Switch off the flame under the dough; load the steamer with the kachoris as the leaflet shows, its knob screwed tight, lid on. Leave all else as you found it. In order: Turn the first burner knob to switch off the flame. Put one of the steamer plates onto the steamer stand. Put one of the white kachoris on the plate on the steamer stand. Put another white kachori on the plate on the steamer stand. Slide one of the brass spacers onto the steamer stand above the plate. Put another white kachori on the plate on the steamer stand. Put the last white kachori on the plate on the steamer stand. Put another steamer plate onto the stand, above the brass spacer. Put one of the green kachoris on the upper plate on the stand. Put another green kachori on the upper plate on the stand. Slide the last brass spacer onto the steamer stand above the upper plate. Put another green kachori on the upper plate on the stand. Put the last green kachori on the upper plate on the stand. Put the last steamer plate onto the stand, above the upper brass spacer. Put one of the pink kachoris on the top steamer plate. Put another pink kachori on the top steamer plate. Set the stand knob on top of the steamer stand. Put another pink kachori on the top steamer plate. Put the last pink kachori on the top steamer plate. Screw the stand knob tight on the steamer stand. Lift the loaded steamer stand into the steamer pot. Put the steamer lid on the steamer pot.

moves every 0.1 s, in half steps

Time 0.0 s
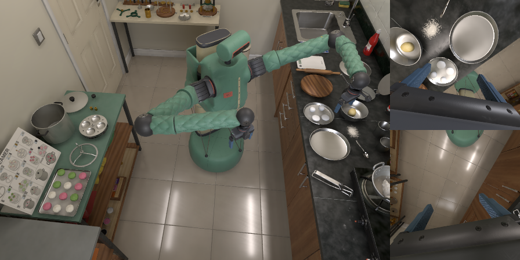C553 R555801456500600500587500550110e431766463 L714803518500600500413500450110e728769642

R498498502 L498496502
B502497500
B506490500
B511481499
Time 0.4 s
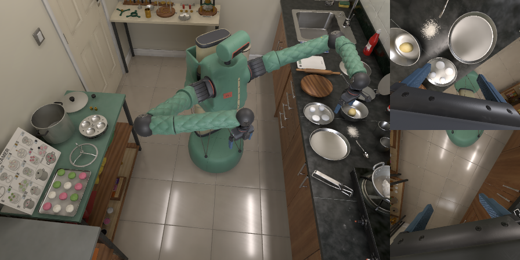C553 R554801454499600500587501550110e430766461 L713803516500600500413499450110e727768640

B517472499
B522463499
B526455498
B529450498
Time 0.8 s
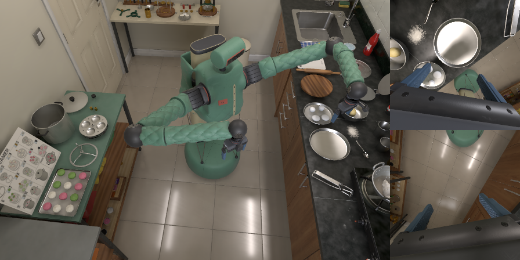C553 R543801436500600500587500549110e420766446 L702803497500600500413500451110e718768623

B532446498
B533444498
B535441497
B534443497
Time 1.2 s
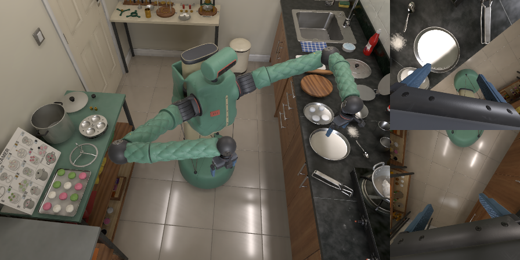C553 R528801411500600500587500549110e405766423 L688803471500600500413500451110e704768599

B532447497
B528452498
B525457498
B521465499
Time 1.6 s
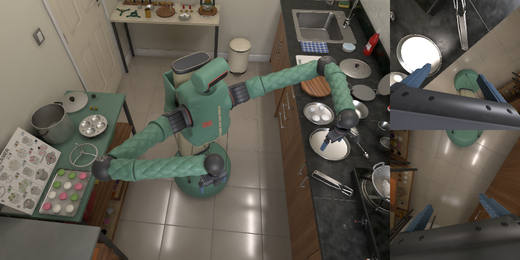C553 R514801391500600500588500548110e392766402 L674802450500600500412500452110e692769576

B516473499
B510483499
B505492499
hold
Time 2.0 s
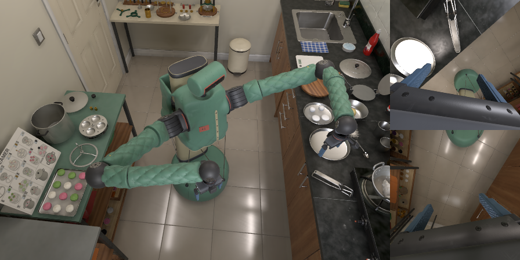C553 R510801384500600500588500548110e386766394 L671802443500600500412500452110e687769568

hold
hold
hold
R539486496500500500482 L503516456486482498492
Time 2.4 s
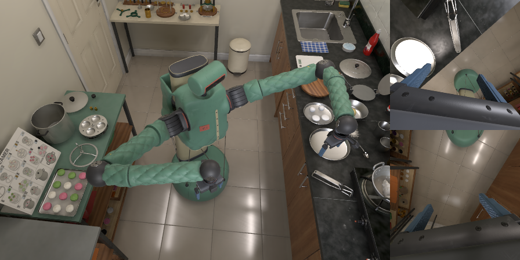C553 R511801385500600500588500548110e386766394 L671803444500600500412500452110e687769567

R584472497500500500464e590456470 L510534416470464495485
R608466499e606448469 L516546399464458494500e503504458
R604466499500500500460e604456472 L518546402464458494481e501502456
R601464500500500498469e605460477 L514540401462456494500e501502454
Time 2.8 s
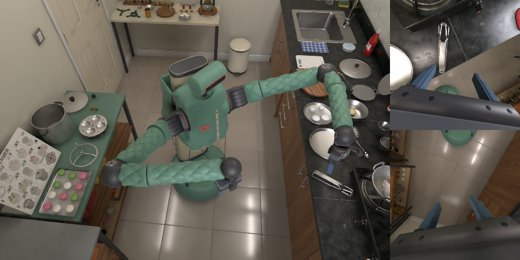C553 R532795384499600500588501548068e406756389 L675812423507597478429489430087e688769561

R595468499498500498471e604466481 L511538405464458494492e500504449
R593468499e604470482 L512536403462458494500e499504441
R584472497500500498495e595476487 L514536403462458494493e498504435
R565476498 L514538401462456494500e496502426
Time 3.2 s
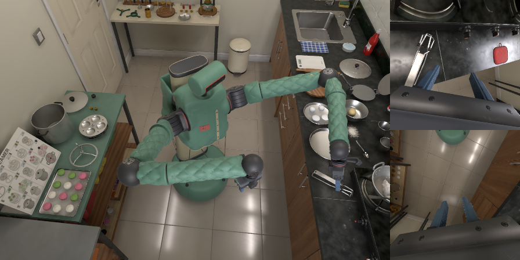C553 R553788384500600500588500548034e427748386 L679821402521588458454471416072e688770550

R536486500 L515538405464458494492e493504420
R514490500 L513536405464458494500e490508411
L515536407464458494496e487514403
L523544419468464495500e490524411
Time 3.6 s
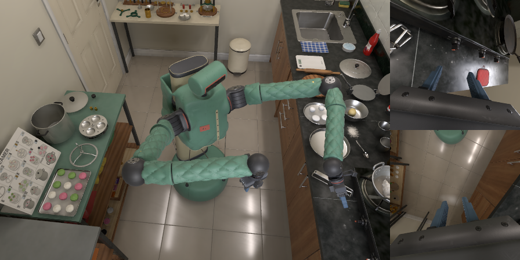C553 R558787383500600500588500548034e432746386 L683830382539575447479451415060e686770534

L531548434475472494500e492532422
L537550457483480495500e495532441
L538546476488488498500
L534536487
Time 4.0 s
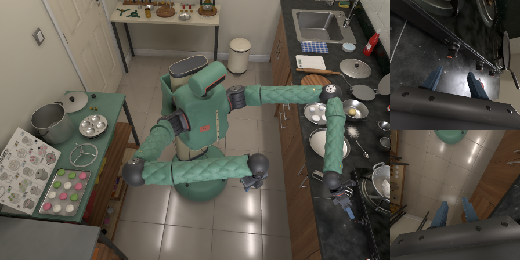C553 R558787384500600500588500548034e432746386 L692842371550567445492440420060e685776524

L529530495498498500497
L519518497500500498497
L510512500500500498500
hold
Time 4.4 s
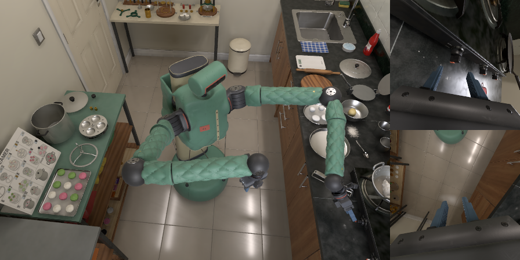C553 R558787383500600500588500548034e432746386 L696847370550566445491440420057e686780523

hold
hold
hold
R498498502
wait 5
R494496501 L496494501
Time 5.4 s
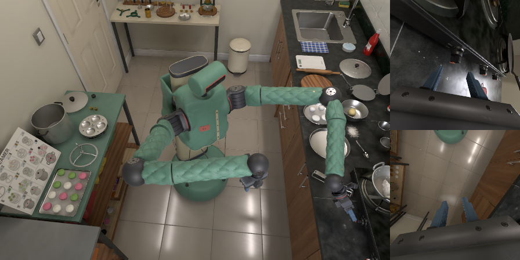C553 R558787384500600500588500548034e432746386 L696847370550566445491440420057e686780523

R492494501 L494492501
hold
hold
R498498502
hold
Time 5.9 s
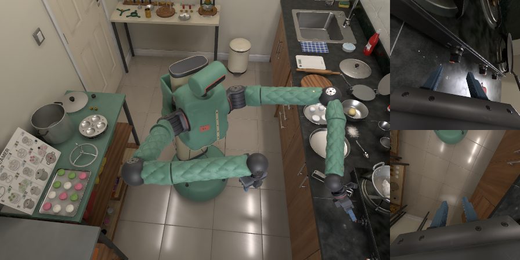C553 R557786384500600500588499548034e431746386 L696846370550566445491440420057e686780523

L513502496
L538510490e497512479
L549516484e496516473
L548520481e495520467
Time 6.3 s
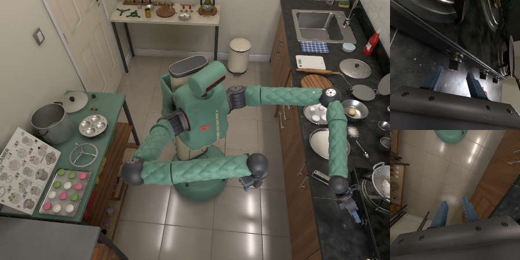C553 R558786384500600500588500548034e431746386 L703849368550566445491440420057e686781522

L535520481
L523516483
L510510487
L505506493
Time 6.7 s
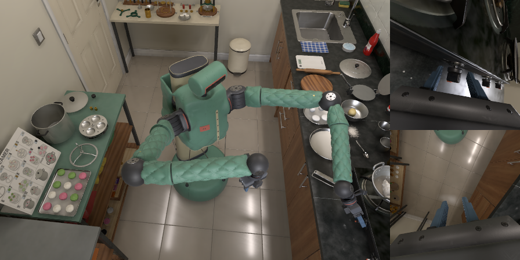C553 R558786384500600500588500548034e431746386 L709853364550566445491440420057e686784518

L502500498
hold
L498496500500500500460
L498496500500500500460
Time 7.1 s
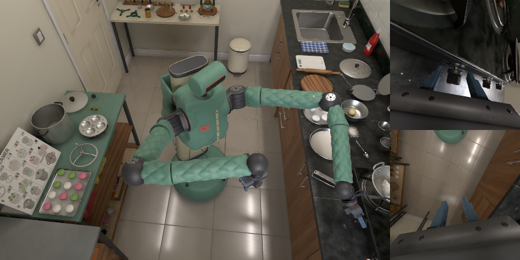C553 R558786384500600500588500548034e431746386 L709854364550566445491440420057e686784518

L496496501500500500460
L496496501500500500460
L496494499498500500466
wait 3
L496494501514500498500
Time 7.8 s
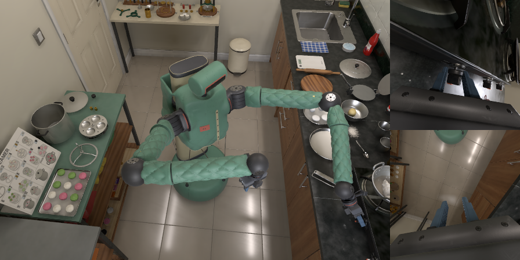C553 R558786384500600500588500548034e431746386 L709854364550567445492440420034e686784518

L496494501531500497500e475482443
L496496501537500496500
L496494501537500496500e474500437
L498494502537500494500e476516435
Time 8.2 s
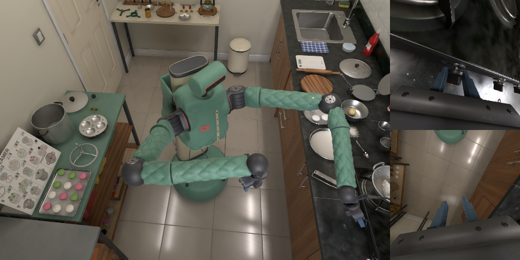C553 R557787383500600500588499548034e431746386 L709854365552577463490462408034e682780509

L498494502535500494500
R497496504 L497494504535500496500
L497494504537500496500
L497494504537498494500
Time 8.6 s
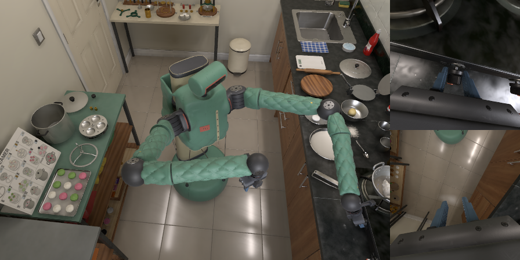C553 R558786384500600500588500548034e431746387 L709855365554583485489490401034e676780498

L497494504537498494500
L497494504535498494500
L497494504537498494500
L497494504537498494500e460544423
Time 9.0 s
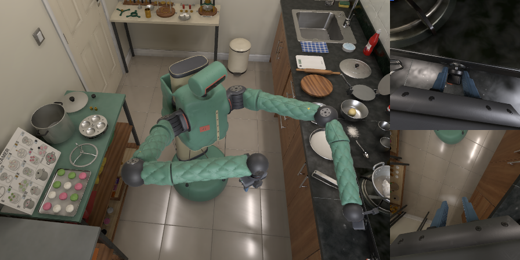C553 R557786384500600500588500548034e431746387 L710855366557582508489518402034e669780486

L497494504537498494500
L497492504537498496500
L497492504537498494500
L497492504537498494500
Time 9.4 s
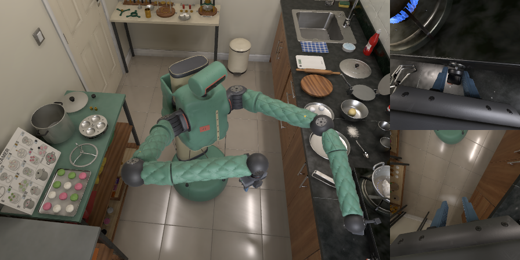C553 R557786384500600500588499548034e431746387 L710854366559575530489544411034e662785474

L497492504537498494500
L497492504535498494500
L497492504534498493500
L497492504528498492500
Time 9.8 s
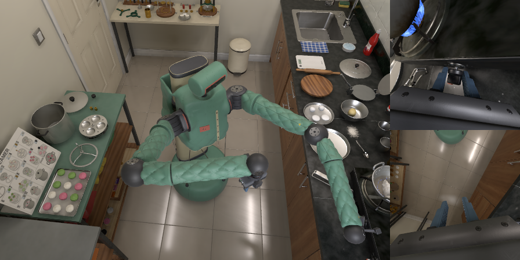C553 R557786383500600500588499548034e431746387 L710854367561563549490567426034e653790463

L497492504519498493516e450540445
hold
L498494502503498496500
hold
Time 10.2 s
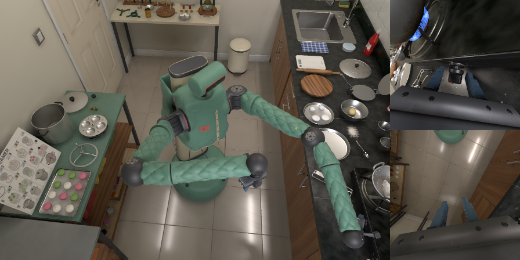C553 R557786384500600500588499548034e431746387 L709853367562557554492573432050e649791459

L501500504498498500500
L499500504484498501500
L500500502469500503500
L502496502463500504500
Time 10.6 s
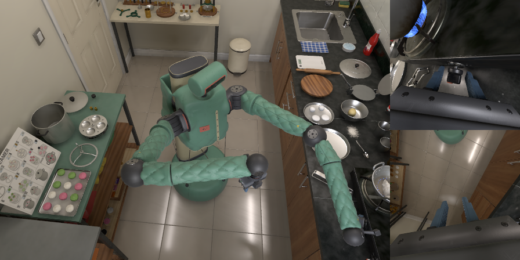C553 R557787383500600501588499548034e431746387 L709854366561561550492568427050e653789463

L500496502463500504500
L500500500463500504500
L500500500463500504500e531498535
L500498500463500504500
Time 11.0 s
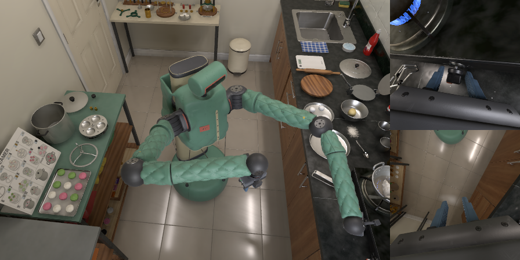C553 R557786384500600500588499548034e431746387 L709854366559575528491541409050e662784475

L498496500463500506500
L498496500463500506500
L498498500463500504500
L498498498461500504500e530512539
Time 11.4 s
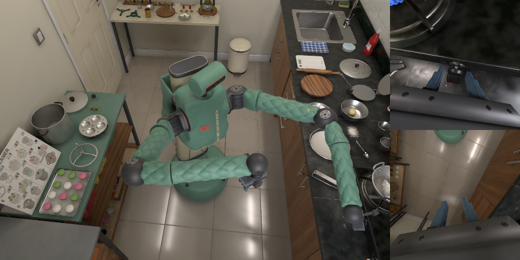C553 R557786384500600500588499548034e431746387 L709854365557582506490514402050e671783487

L498498500463500504500
L498496500463500504500
L498498500463500504500
L498496498463502504500e524520538
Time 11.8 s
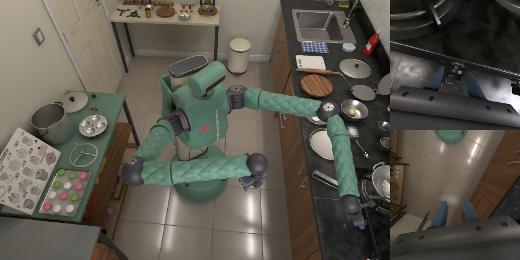C553 R557786384500600500588499548034e431746386 L709854365555582483490486401050e679784500

L498496498463502504500
L498494498463500504500
L498496500461500506500
L498496500463500504500
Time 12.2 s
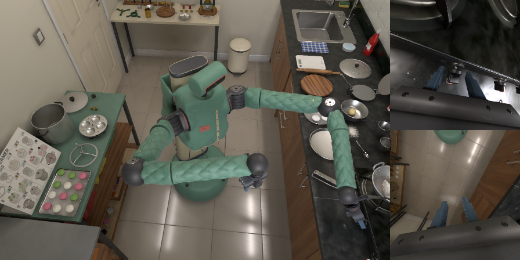C553 R557786384500600500588499548034e431746387 L709854364553577463491462408050e685788512

L498496500465500502500e516526527
L498494498473500502500
L496494499481502503500
hold
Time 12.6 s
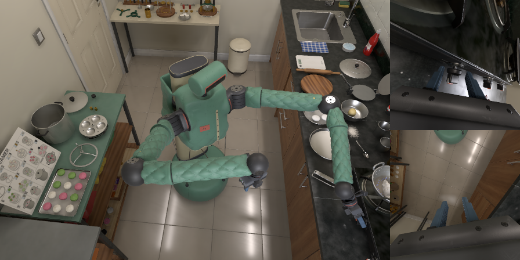C553 R558786384500600500588500548034e431746386 L709854364550567445492441420050e688791519

hold
hold
L498496502500500500460
L498496502500500500460
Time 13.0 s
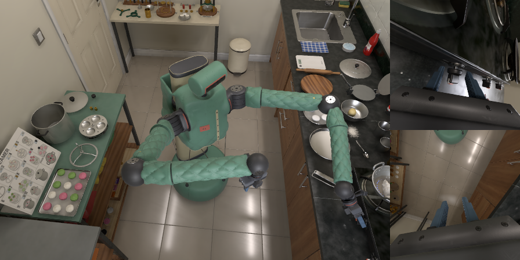C553 R558786384500600500588500548034e431746386 L709854364550566444492440421050e688792519

L498496502500500500460
L496494499500500498490
L498494500509500497490
L498496500523500498490
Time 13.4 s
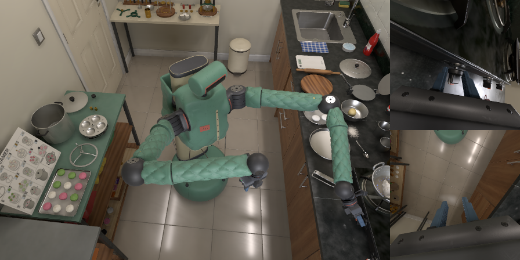C553 R558786384500600500588500548034e431746386 L709854364550568446492442419034e688791519

L498496502533500495500
L498496502535500494500
L498496502537500496500e467482428
L498496502539500496500
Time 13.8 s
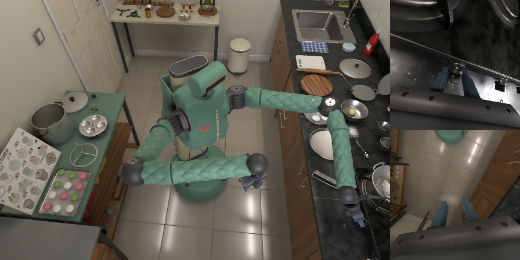C553 R557786384500600500588500548034e431746386 L709854365552578466490466407034e683786509

L498496502537500496500
L498496502535500494500
L497496504537500494500
L497496504537500494500
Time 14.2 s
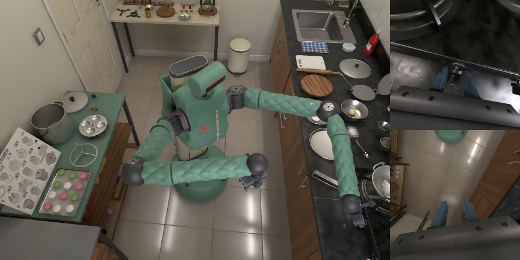C553 R558786384500600500588500548034e431746387 L709854365555583488489493401034e677783497

L497496504537500496500e455504418
L497494504537500496500
L497494504537500496500
L497494504537500494500
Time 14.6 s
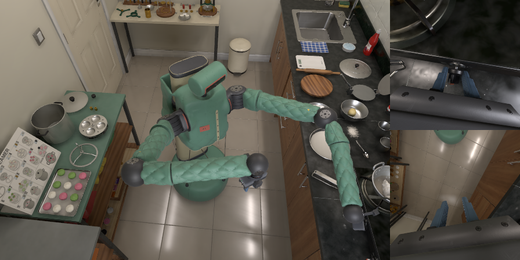C553 R557787383500600500588499548034e431746387 L709854366557581511489521403034e669782485

L497494504537498494500
L497494504537498494500
L497494504537498494500
L497494504537498494500
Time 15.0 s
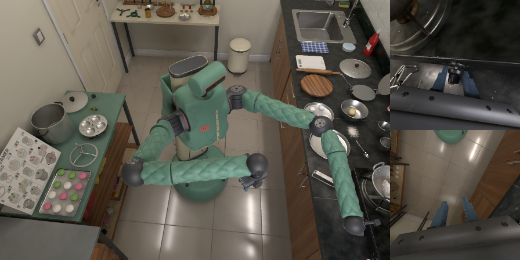C553 R557786384500600500588499548034e431746387 L709854366559575530490544411034e661785472

L499494506537498494500e436542419
L499494506537498494500
L497494504531498495500
L497494504523498496500
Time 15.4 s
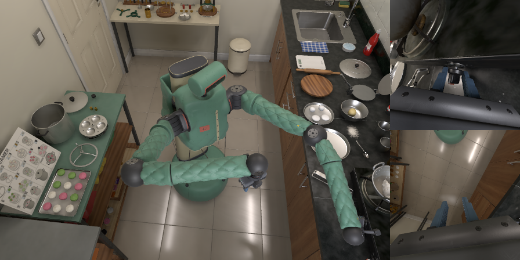C553 R557787383500600501588499548034e431746387 L709854367562561550491568428034e652789462

L497494504515498496500
hold
hold
L499494506506498499524
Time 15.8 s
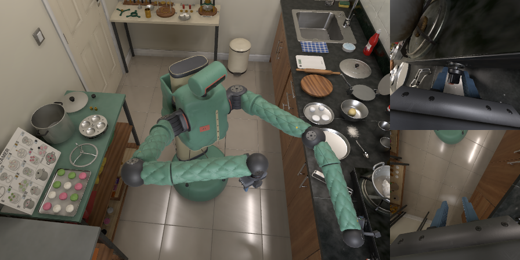C553 R557786384500600500588499548034e431746387 L709854367562558552492571430034e650791460

hold
hold
L499498504504500499500
L493496503
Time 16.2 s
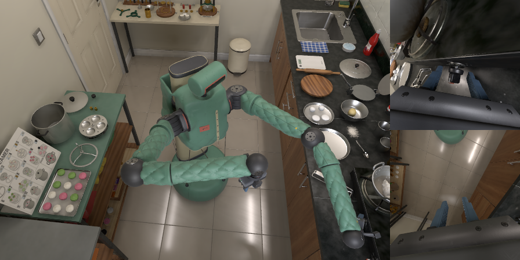C553 R557786383500600500588499548034e431746387 L709853367562557554493573432058e649791459

L458484497
L420466491497504504500e480486485
L410446495494510509500e490460500
L418432505490514515500e506448523
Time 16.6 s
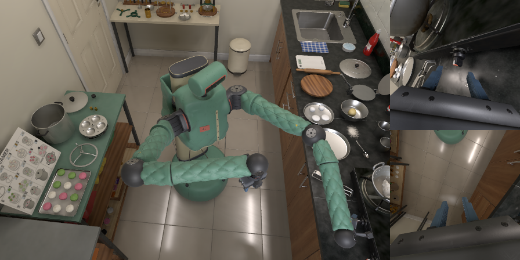C553 R557787383500600501588499548034e431746387 L698849365562558552490572431058e649783461

L424428518487518518500e522444540
L430428531487520520500e530444553
L439432549487520520500
L449440563487518520500
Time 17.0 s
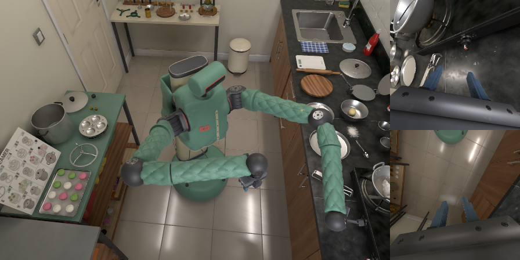C553 R557786384501600500588499548034e431746387 L680833371560571536469562428058e657768476

L457444578487518520500
L462448585489516520500e552472593
L464450587489516518500e547476595
L464450587489516518500e545486595
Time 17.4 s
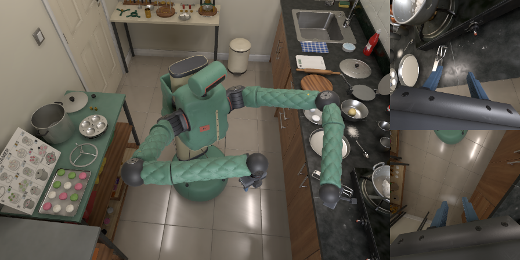C553 R557786384500600500588499548034e431746386 L673823385555581523454552428058e668759499

L463448589489518518500e545494598
L463448589489518518500e541500598
L464450587489516518500e536506593
L462450587489516518500e532508592
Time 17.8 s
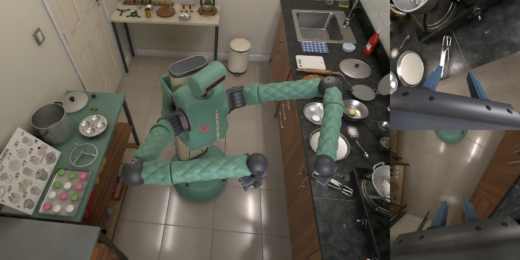C553 R557786384500600500588499548034e431746386 L664813404546588508439539431058e678757523

L462450585489516518500e528510590
L462448587489518518500
L461448589489518518500
L461448589489518518500
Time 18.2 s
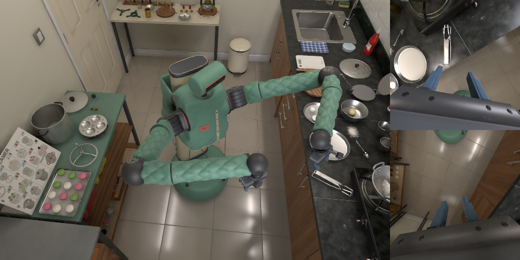C553 R557786384500600500588499548034e432746386 L656802422535594495426524437058e683760545

L460450585489516518500e515522581
L460448585489516516500e511522581
L460448583491516517500e510526575
L463454575491516517500e508528564
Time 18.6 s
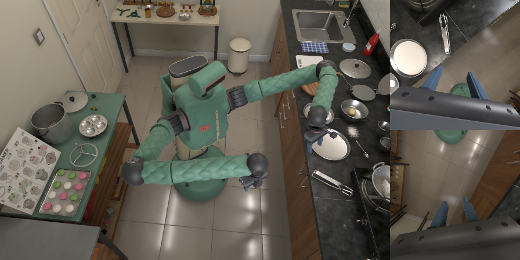C553 R557786384500600500588499548034e431747386 L648791442520596482416508447058e686766564

L470464558492512513500
L482478536497508508500
L489486516499504504500
hold
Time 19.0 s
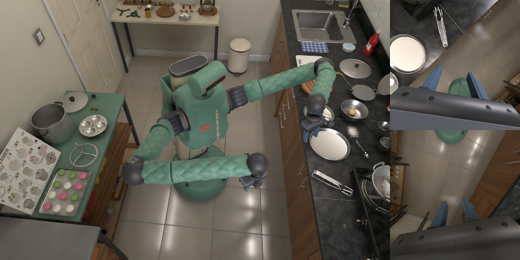C553 R558786384500600500588500548034e432747386 L644786451512597477412500452058e687769573

hold
hold
hold
B501500497
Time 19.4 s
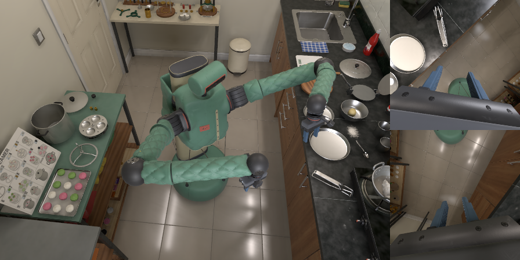C553 R558786384500600500588500548034e432747386 L644786451512597478412500452058e687769573

B501499492
L496498499 B501499487
B502499483
B503499478
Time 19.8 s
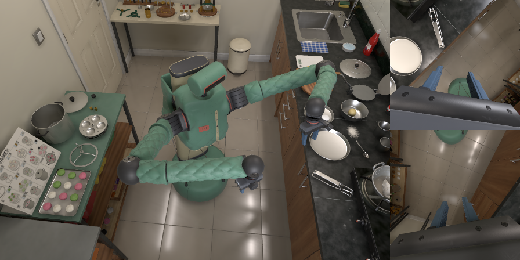C553 R552786381500600500589500545034e426747388 L640786445511597477410500455058e688769565

B504499472
B505499466
B505499462
B505498458
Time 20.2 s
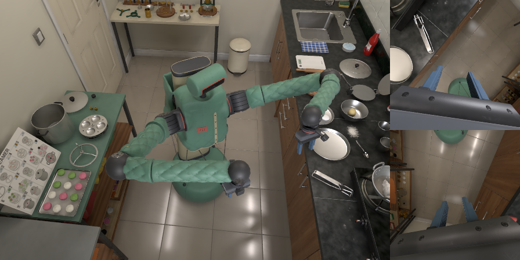C553 R536786375500600500593500536034e411747394 L630786430509597476407500464058e689769545

B506498453
B507498448
B507498443
B508497442
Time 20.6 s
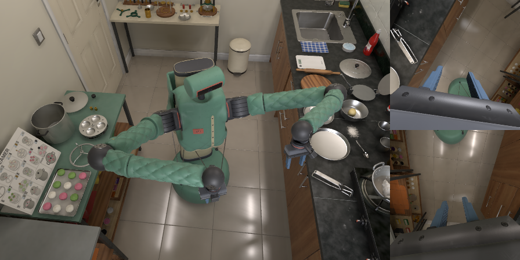C553 R510787368500600500598499521034e390747406 L611786408505597475402500479058e687769513

B508497437
B509497433
B509497430
B509497427
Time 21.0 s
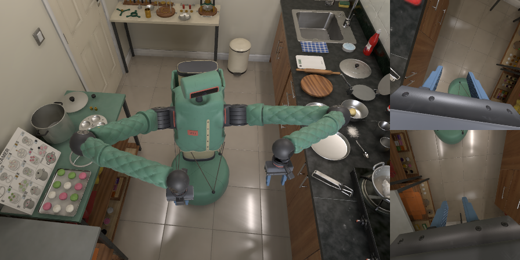C553 R475786365501600500600499501034e365747427 L583786385500597475400500499058e678769472

B510497423
B510497423
B511496418
B511496416
